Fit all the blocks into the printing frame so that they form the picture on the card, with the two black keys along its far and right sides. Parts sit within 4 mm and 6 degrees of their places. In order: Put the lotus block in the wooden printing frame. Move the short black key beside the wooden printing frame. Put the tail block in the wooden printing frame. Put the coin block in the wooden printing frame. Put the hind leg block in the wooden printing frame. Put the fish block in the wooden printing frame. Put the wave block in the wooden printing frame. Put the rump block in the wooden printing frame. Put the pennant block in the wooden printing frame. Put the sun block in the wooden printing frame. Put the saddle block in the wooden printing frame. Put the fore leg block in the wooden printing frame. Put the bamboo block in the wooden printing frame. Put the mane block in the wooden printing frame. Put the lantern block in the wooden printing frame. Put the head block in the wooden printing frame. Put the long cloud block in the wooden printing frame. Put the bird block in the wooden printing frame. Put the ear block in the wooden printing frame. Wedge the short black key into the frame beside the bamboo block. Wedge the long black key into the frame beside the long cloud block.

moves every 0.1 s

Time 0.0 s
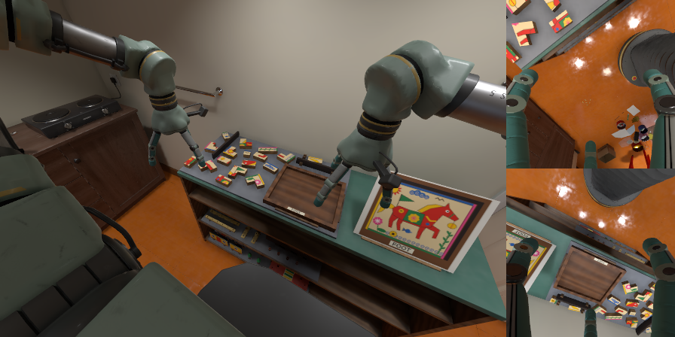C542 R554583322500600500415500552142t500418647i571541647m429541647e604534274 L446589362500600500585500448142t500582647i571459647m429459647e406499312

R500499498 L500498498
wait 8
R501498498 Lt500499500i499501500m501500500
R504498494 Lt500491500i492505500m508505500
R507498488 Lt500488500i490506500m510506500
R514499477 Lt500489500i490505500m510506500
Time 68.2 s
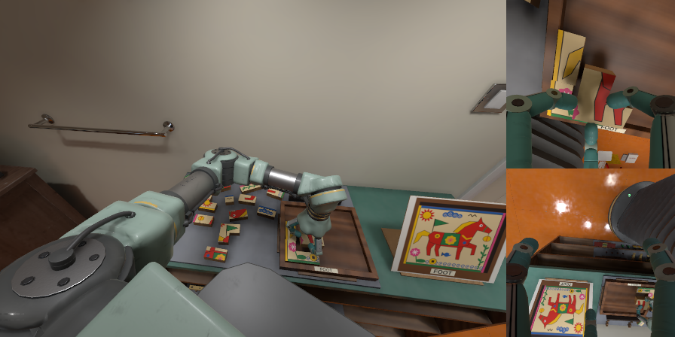C542 R613583232500600500415500552142t500418647i571541647m429541647e632549169 L544647323500600500578500562040t500531633i524487632m476487632e477588345

L497501499
L496503499501501500500
L495507499
L497511499
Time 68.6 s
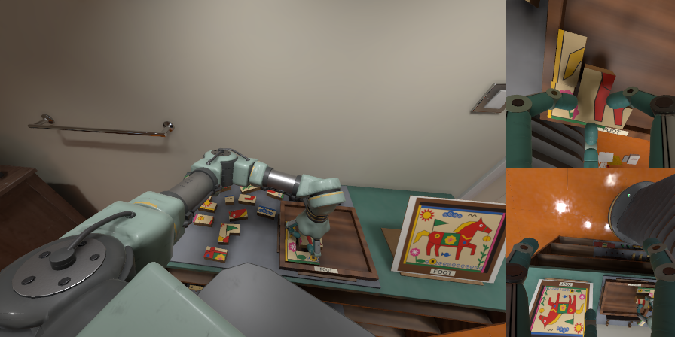C542 R613583232500600500415500552142t500418647i571541647m429541647e632549169 L543648323500600500579500561040t500531633i524487632m476487632e476588345

L498513499
L499514500e500505498
L499512500e501502499
L499511499e501500500
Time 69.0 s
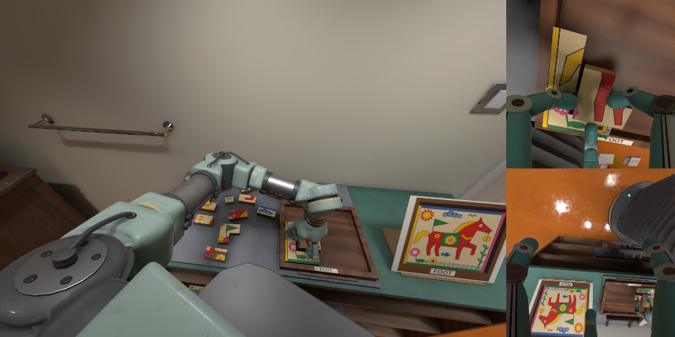C542 R613583232500600500415500552142t500418647i571541647m429541647e632549169 L543653323500600501579500562040t500531633i524487632m476487632e476590345

L498507499
L496505498
L494502498
L494501498
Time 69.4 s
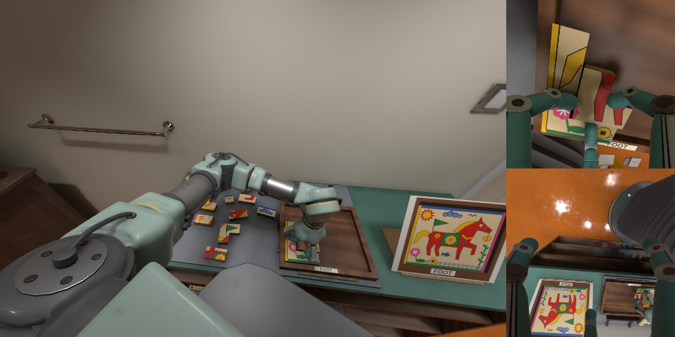C542 R613583232500600500415500552142t500418647i571541647m429541647e632549169 L542656322500600501579500562040t500531633i524487632m476487632e476591344

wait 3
Li497503498m503503498
Lt500499499i499501499m501501499
L499496499t500501501i501500500m499500500
L498493500t500502503i502499500m498499500
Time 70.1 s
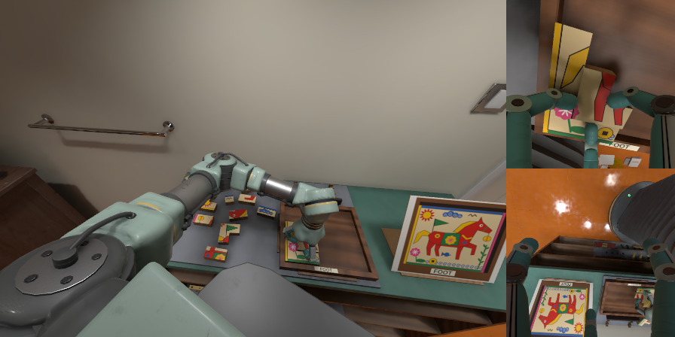C542 R613583232500600500415500552142t500418647i571541647m429541647e632549169 L541656322500600501579500561041t500531633i524487632m476487632e475591345

L493486503499498499500t500503504i503498500m497498500
L485481509499494500500t500501501i505496503m495497503
L471477519500488500500m496497503
L458477529500483500500t500500498
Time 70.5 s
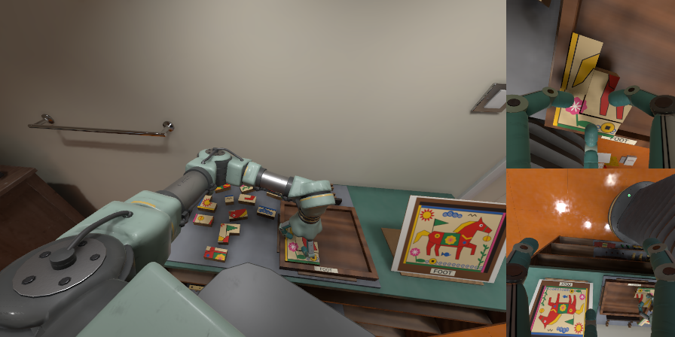C542 R613583232500600500415500552142t500418647i571541647m429541647e632549170 L537650325500600500575500566049t500533635i528484634m472485634e470588347

L445481538500477500500
L437487543500474500500t500499498i499501498m501500498
L432493546500471500500t500497498i498501499m502501499
L431497547500471500500t500495498i495503498m505503498
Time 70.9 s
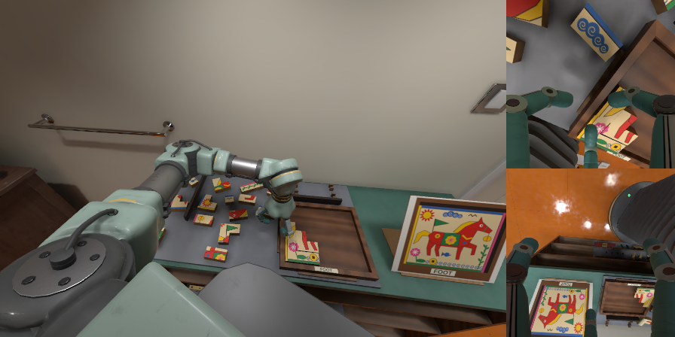C542 R613582232500600500415500552142t500418647i571541647m429541647e632549169 L518645339500600500553500585048t500532633i528484634m472484634e448584349

L431498547500471500500t500500501i499501500m501500500
L431499547500471500500t500499500i497502498m503502498
L431499548500471500500t500502500i502499499m498499499
L431499547500471501500
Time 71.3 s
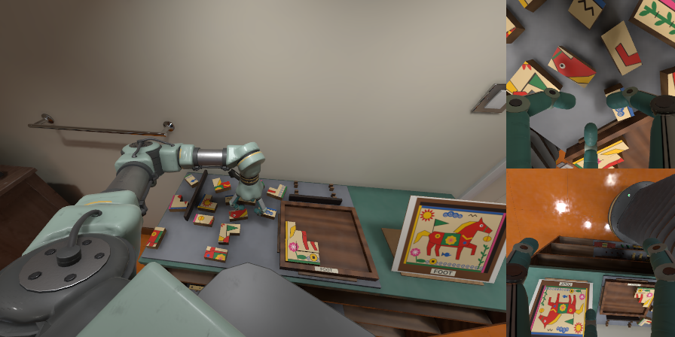C542 R613583232500600500415500552142t500418647i571541647m429541647e632549169 L494645355501600500520500598043t500530633i525486632m474486632e425581344

L432499547500471501500
L432499547500471500500t500501500
L432499547500471500500
L431499547501471500500
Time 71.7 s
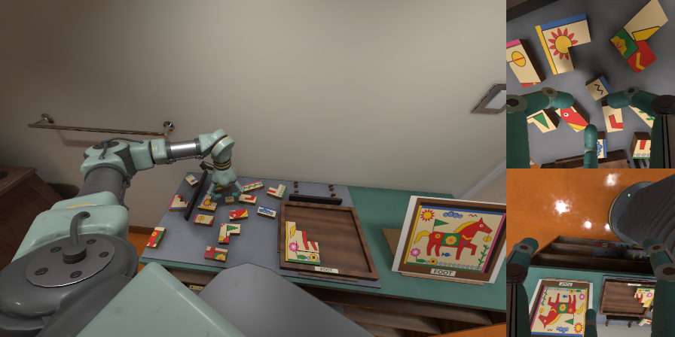C542 R613582232500600500415500552142t500418647i571541647m429541647e632549169 L471645372500600499485501599048t500532633i528484633m472484632e410577338

L432499547501471500500
L431499547500471501500
L432498547500471500500
L433499546500472500500
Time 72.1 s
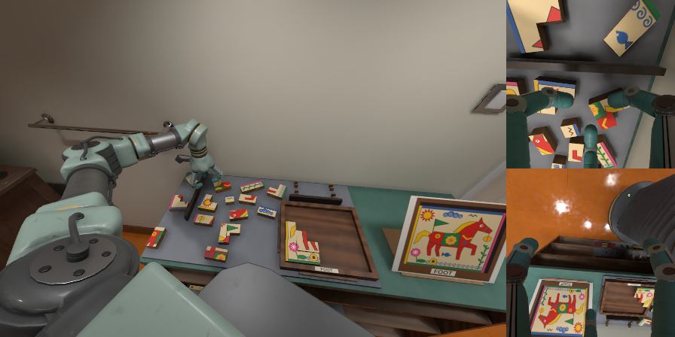C542 R613582232500600500415500552142t500418647i571541647m429541647e633549169 L448645389500600499452501588048t500532633i528484633m472484632e404575335

L438499542501474500500
L445499537501477501500
L459498527501482501500
L473498518501488501500
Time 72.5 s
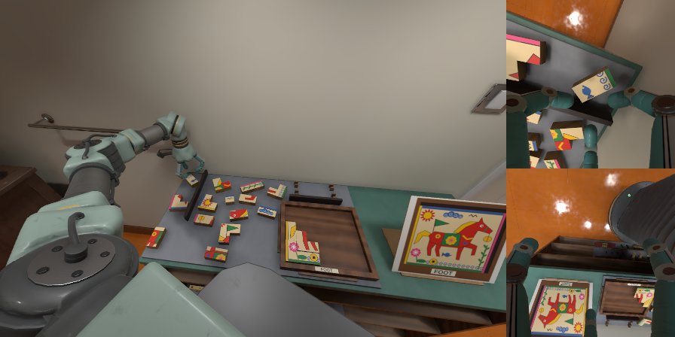C542 R613582232500600500415500552142t500418647i571541647m429541647e633549169 L430645401501600499431501572048t500532633i528484633m472484632e406574336

L487498509
hold
hold
hold
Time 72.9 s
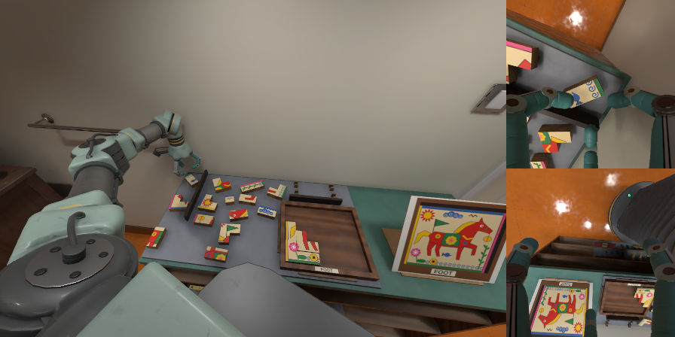C542 R613582232500600500415500552142t500418647i571541647m429541647e633549169 L425645405500600500426500567048t500532633i528484633m472484632e408575337

hold
hold
L500503499500499500500
L500507499
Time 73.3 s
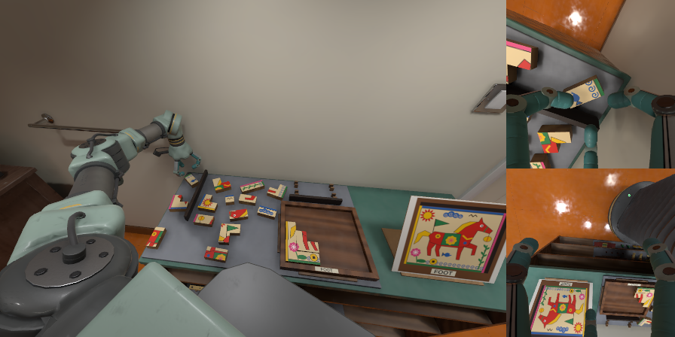C542 R613582232500600500415500552142t500418647i571541647m429541647e633549169 L425646405500600500425500567048t500532633i528484633m472484632e408575337

L500514498500497500500
L500519498500497500500
L500522498500497500500
L500523499
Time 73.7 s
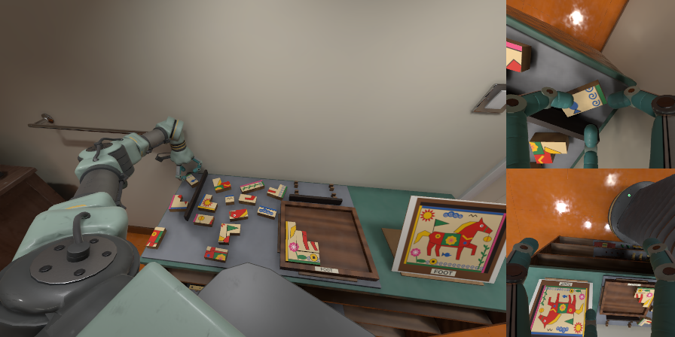C542 R613582232500600500415500552142t500418647i571541647m429541647e633549169 L425653405500600500423500564048t500532633i528484633m472484632e409578337

L501520499
L500519497
L498519498
L497518500
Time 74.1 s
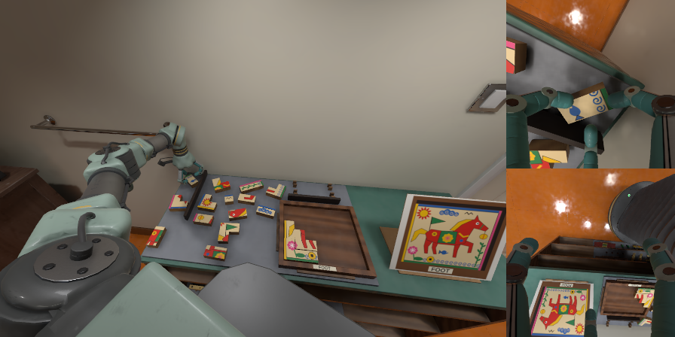C542 R613583233499600500415499553142t500418647i571541647m429541647e631549172 L424658406500600500423500564048t500532633i528484633m472484632e411581340

hold
hold
Lt500494502m507504500
Lt500489502m511506500
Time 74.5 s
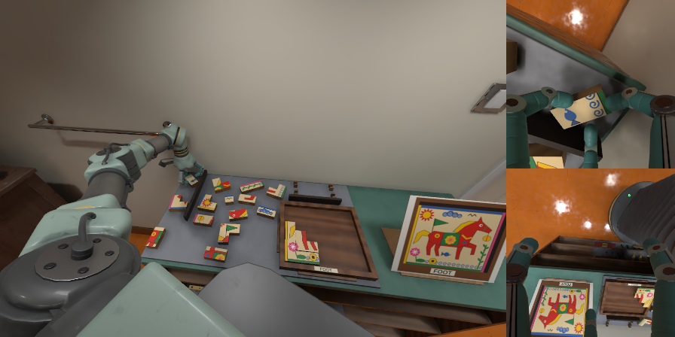C542 R613583232500600500415500552142t500418647i571541647m429541647e632549170 L425659405500600500424500565042t500527630i528484633m475486632e411582338

L496500499500499500500
Lt500502502i497501499m500500499
Lt500503501i493504498m501500498
Lt500502500i490505496m504502496
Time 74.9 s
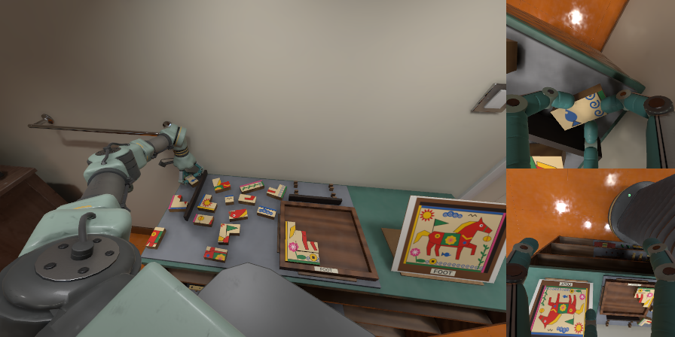C542 R613583232500600500415500552142t500418647i571541647m429541647e632549169 L425659405500600500423500564036t500523630i527486632m478489632e411582338

hold
Lt500499500m506502497
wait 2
L495497499
L495493499i492503497
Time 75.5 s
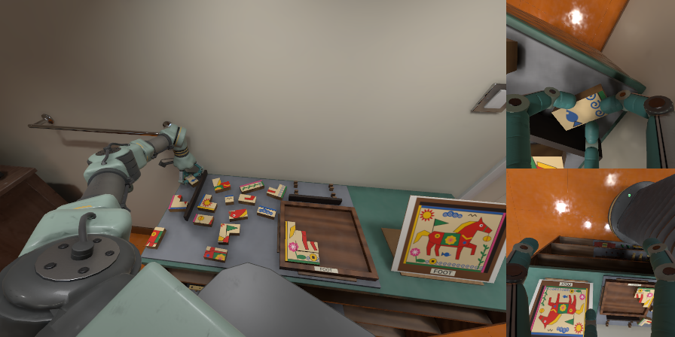C542 R613583232500600500415500552142t500418647i571541647m429541647e632549169 L425659405500600500423500564034t500522630i526487632m478489632e411582338

L495485499
L495476500t500501501i493502498m505500498
L495470500i494501498
L497469498
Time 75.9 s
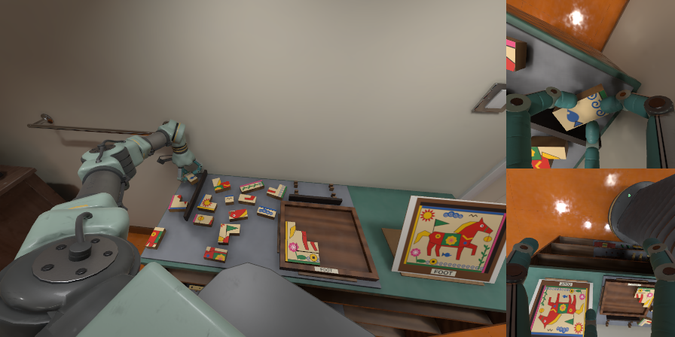C542 R613582231500600500415500552142t500418647i571541647m429541647e632549169 L425653404500600500423500564034t500522631i525488632m477490632e409579337

L502474495500504500500i493502497m506501497
L513484490500511500500t500499500m507501497
L526491482500523500500
L539495473500534500500
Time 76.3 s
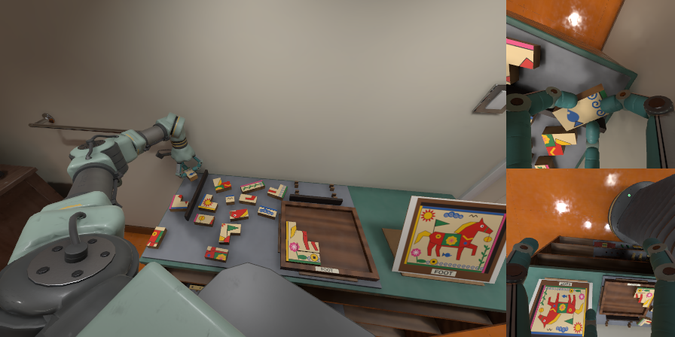C542 R613582232500600500415500552142t500418647i571541647m429541647e633549169 L429647402500600500431500572034t500522631i525488632m477490632e407575336

L552497464500545499500
L559498458500551499500
L564498455499555499500
L565498454499557500500
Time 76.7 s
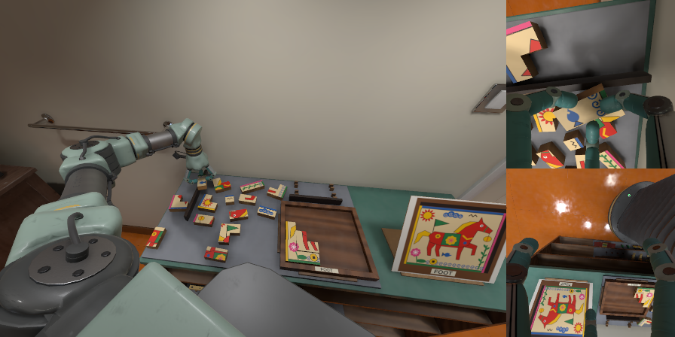C542 R613582232500600500415500552142t500418647i571541647m429541647e633549169 L447647389500600500481500598033t500521631i526488632m477490632e404574335

L566498454500557500500
L565499454500557500500
L565499454500556500500
L565499455499557500500
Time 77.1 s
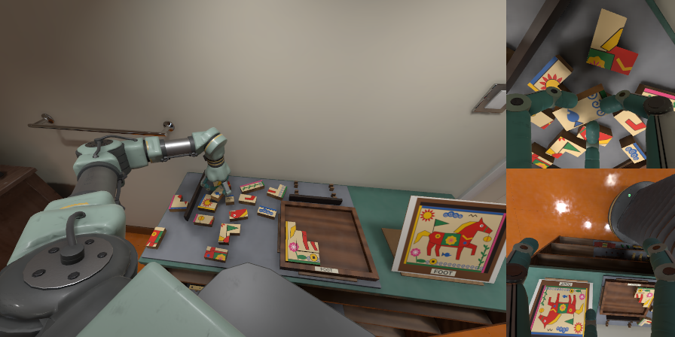C542 R613582232500600500415500552142t500418647i571541647m429541647e632549169 L470647374500600501548500588033t500521631i526488632m477490632e410576338

L565499454499557500500
L564498454499557499500
L564498455500556499500
L564498455500556499500
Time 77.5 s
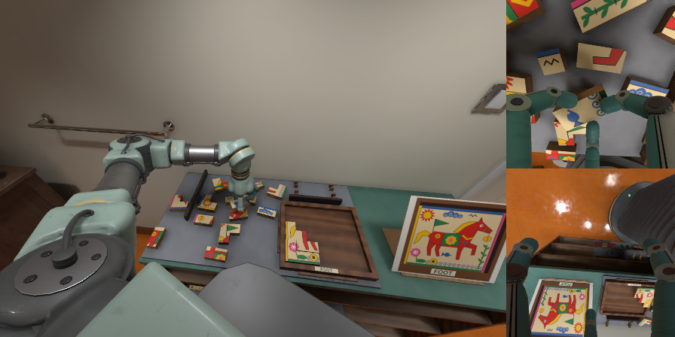C542 R613582232500600500415500552142t500418647i571541647m429541647e632549169 L492646358500600500592500538033t500521631i526488632m477490632e424578345

L565499455500556500500
L565499455500557500500
L564498455500557500500
L564498454499557500500
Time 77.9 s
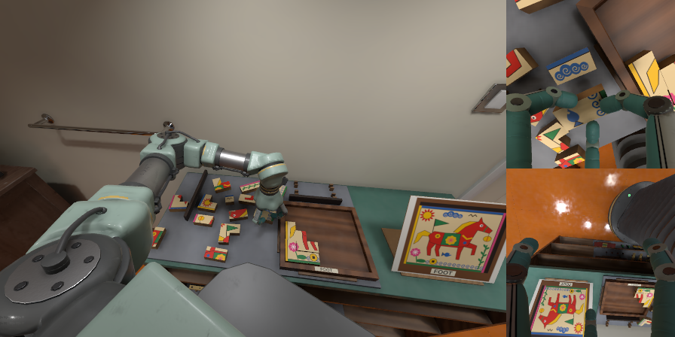C542 R613583232500600500415500552142t500418647i571541647m429541647e632549169 L515647343500600500596500471033t500521631i526488632m477490632e446577350

L564498454499556500500
L564499455499556500500
L564499455500557499500
L562498456500556499500
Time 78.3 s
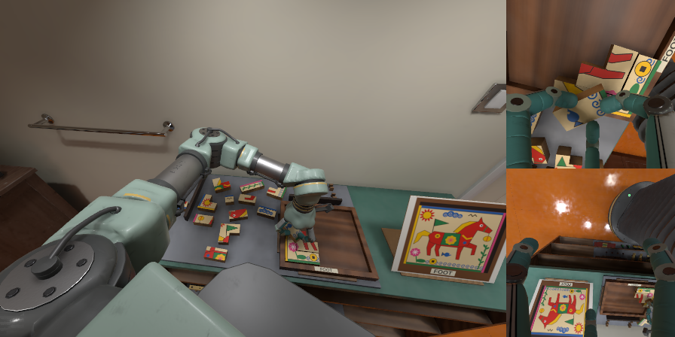C542 R613583232500600500415500552142t500418647i571541647m429541647e632549169 L537647327499600500556500417033t500521631i526488632m477490632e472575350

L558498458500552499500e569493481
L551498464500546499500
L538499473500534499500
L525499482500523499500
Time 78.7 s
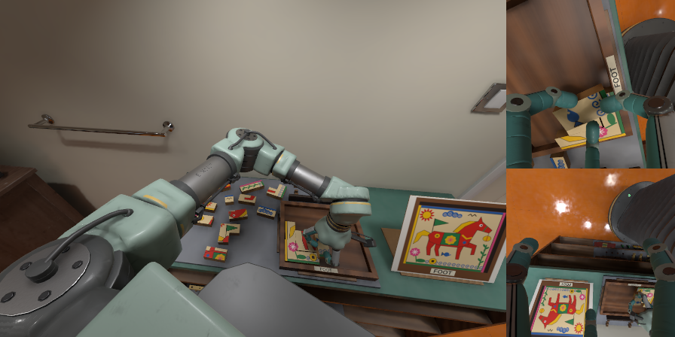C542 R613583232500600500415500552142t500418647i571541647m429541647e632549170 L556647314500600500503500400033t500521631i526488632m477490632e494572344

L511499491500512500500
L503498496
hold
hold
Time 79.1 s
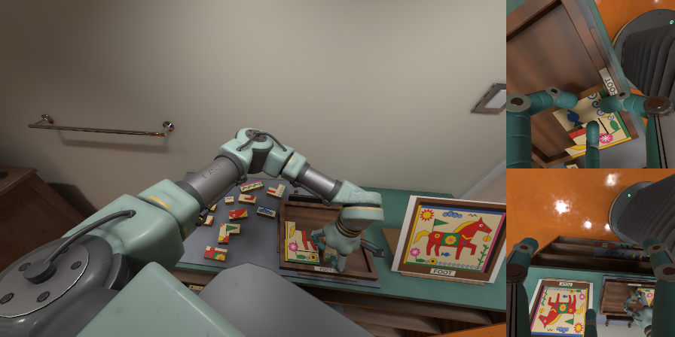C542 R613583232500600500415500552142t500418647i571541647m429541647e632549170 L559646312500600500492500400033t500521631i526488632m477490632e498571342

hold
hold
hold
hold
hold
L498498500
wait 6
L497501502500498499500
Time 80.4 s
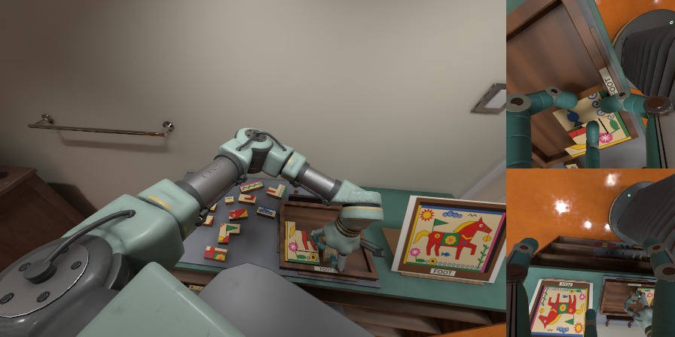C542 R613583232500600500415500552142t500418647i571541647m429541647e632549170 L559646312500600500492500400033t500521631i526488632m477490632e498571342

L496503503500497499500
L495508503
L497511501
L498514500
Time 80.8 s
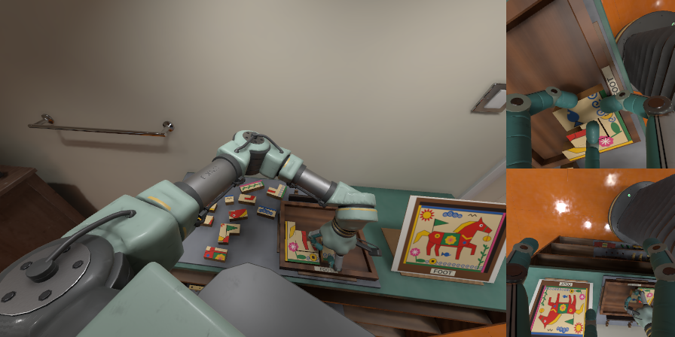C542 R613583232500600500415500552142t500418647i571541647m429541647e632549170 L558650313500600500495500400033t500521631i526488632m477490632e496573342

L499514499
L499513499
L499511499
L498508499
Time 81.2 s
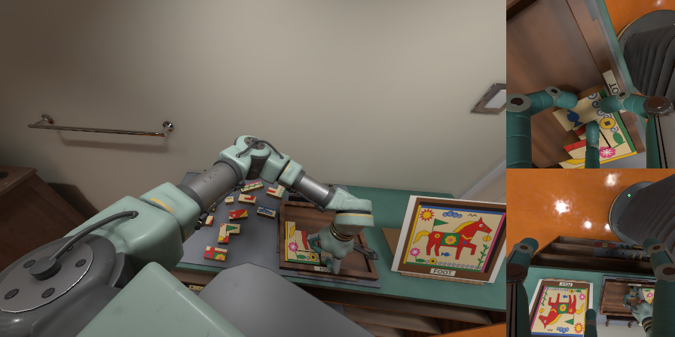C542 R613583232500600500415500552142t500418647i571541647m429541647e632549170 L558654313500600500495500400033t500521631i526488632m477490632e496576342

L497505499
L495502498
L495501498
hold
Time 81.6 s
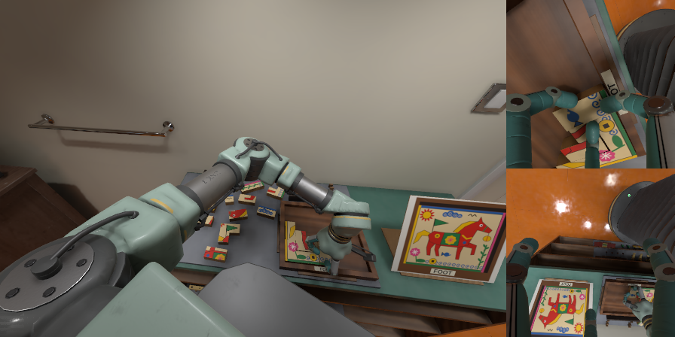C542 R613583232500600500415500552142t500418647i571541647m429541647e632549170 L557656312500600500495500400033t500521631i526488632m477490632e496577342

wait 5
Lt500501500i493501497m506500497
L498498499499500500500t500504501i496499498m502498499
L498496499t500508502i500497500m497495501
L498492501500499500500t500509502i502496501m495494501
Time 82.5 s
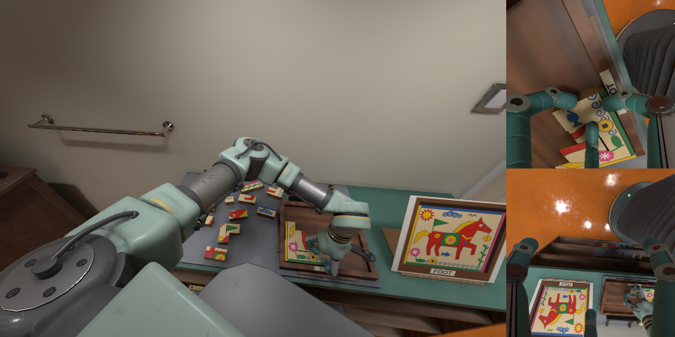C542 R613583232500600500415500552142t500418647i571541647m429541647e632549170 L557656312500600499495499400037t500525632i525487632m477488632e496577342

L496486506500496500500i503496501m495495501
L494480513500492500500i502498500m497498500
L488477526500484500500t500502501i502499501m498499501
L482476539500477500500
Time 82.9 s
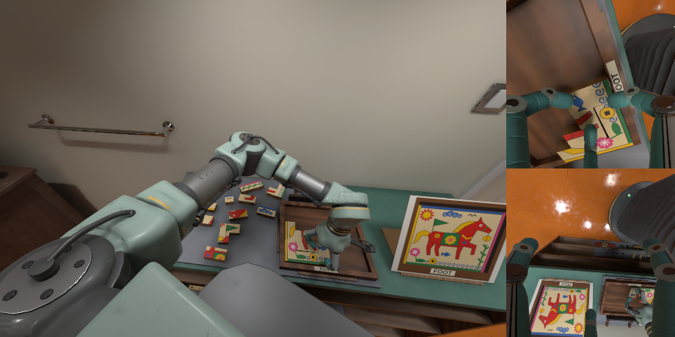C542 R613583232500600500415500552142t500418647i571541647m429541647e632549170 L556650316500600500503500400048t500532633i528484633m473484633e493574344

L476481553500468500500e462493516
L473486561500464500500e460499514
L470493566500461500500
L470497567500460500500
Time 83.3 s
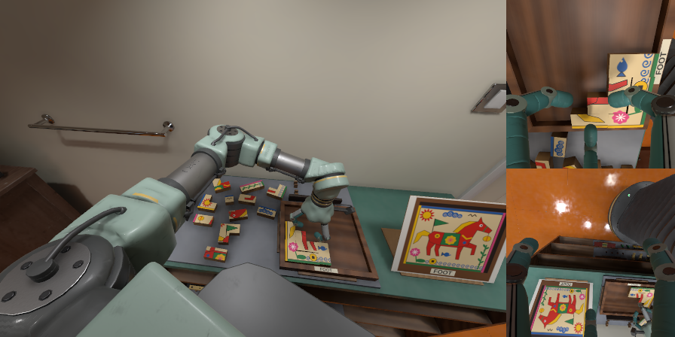C542 R613583232500600500415500552142t500418647i571541647m429541647e632549169 L547645336500600499542499409049t500533634i529484634m472484634e479572349

L470498567500460500500
L470499566500460501500
L470499566500460501500
L471500565501461500500
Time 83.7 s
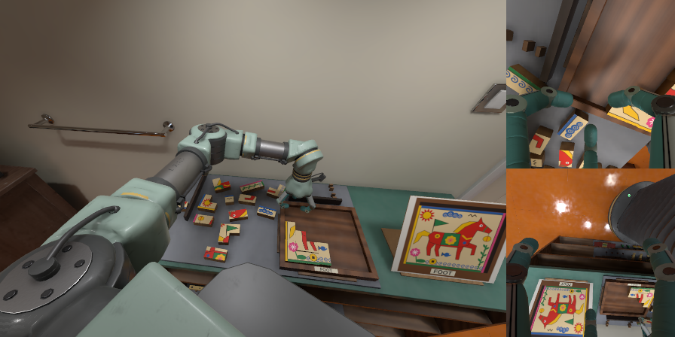C542 R613583232500600500415500552142t500418647i571541647m429541647e632549169 L537645359500600499580500439049t500533634i529484634m472484634e469573351

L473499561501463500500
L475499554501468500500
L481498540501476500500
L487499526501484500500
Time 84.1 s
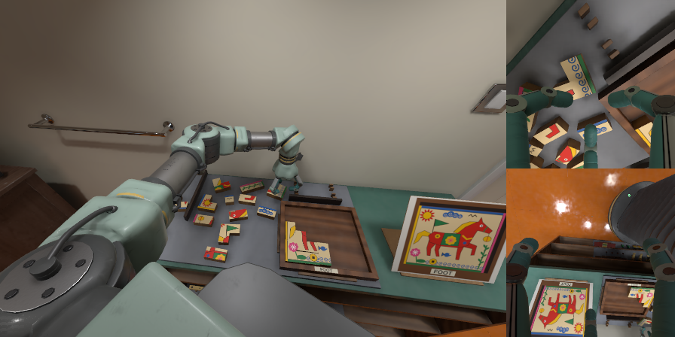C542 R613583231500600500415500552142t500418647i571541647m429541647e632550169 L529645378500600499597500475049t500533634i529484634m472484634e465573351

L493499513501492500500
hold
hold
L499498499500500500500
hold
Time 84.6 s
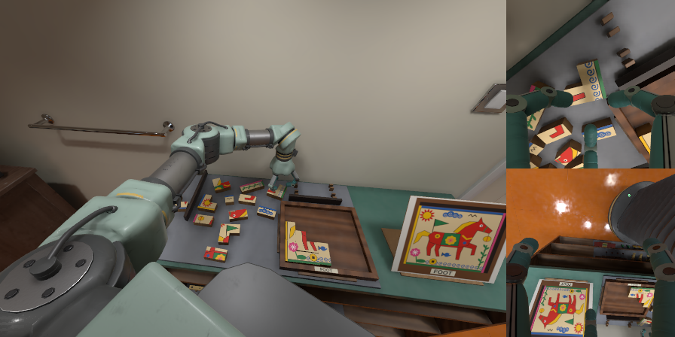C542 R613583231500600500415500552142t500418647i571541647m429541647e632550169 L528645382500600500598500483049t500533634i529484634m472484634e465573351

L499499499t500501501i501499501m499499501
L499503499500499500500
L500507499500498499500
L501514499500495499500
